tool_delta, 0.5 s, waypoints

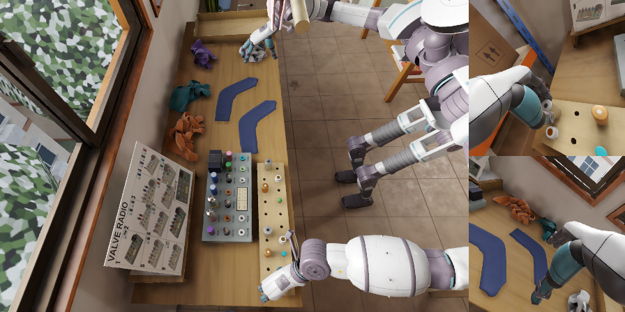R 66 816 1033, 0 100 0, -100 0 -4, 119, tips 21 -14 152, 30 130 154, 6 130 155. L 63 987 57, -1 100 0, 81 1 59, 25, tips 22 -34 153, 33 -80 154, 9 -80 154. Base. Camera 1867, -6 86 51, 100 7 0

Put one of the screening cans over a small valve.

R500500500i500500500 L503500471500500500485t500491498i500505499m500506498 B500500500
